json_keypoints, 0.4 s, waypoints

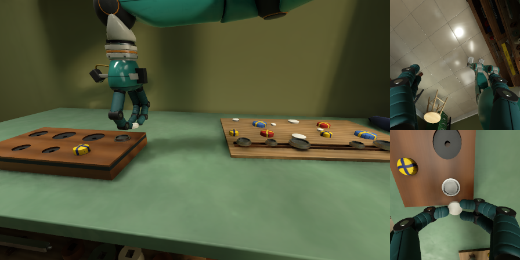R 545 -179 68, 0 0 -100, 66 -75 0, 17, tips 0 -18 129, 12 16 131, -12 15 131. L 272 425 312, -1 1 -100, 12 -99 -1, 126, tips 0 75 145, 12 -74 147, -12 -74 147. Base. Head -40 21. Camera 171 -59 199, 71 -60 -36, -64 -77 0
{"right": {"points": [544.9, -178.1, 187.5, 533.0, -164.8, 67.4, 557.4, -192.3, 67.6], "thumb": [0.0, -18.3, 129.0], "index": [11.5, 15.7, 130.6], "middle": [-11.5, 15.4, 130.7]}, "left": {"points": [272.4, 424.1, 431.7, 280.3, 352.6, 311.0, 263.1, 497.7, 312.4], "thumb": [0.0, 75.1, 145.4], "index": [11.5, -74.1, 146.5], "middle": [-11.5, -74.1, 146.5]}, "base": [0.0, 0.0, 0.000], "head": [-0.698, 0.368]}

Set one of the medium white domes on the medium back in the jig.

{"right": {"points": [546.3, -167.2, 185.5, 539.8, -158.8, 65.5, 554.3, -175.2, 65.5], "thumb": [0.0, -15.2, 127.6], "index": [11.5, 13.2, 129.3], "middle": [-11.5, 11.8, 129.1]}, "left": {"points": [272.2, 424.2, 431.5, 280.2, 352.7, 310.9, 263.0, 497.8, 312.2]}, "base": [-0.1, -0.2, 0.000]}
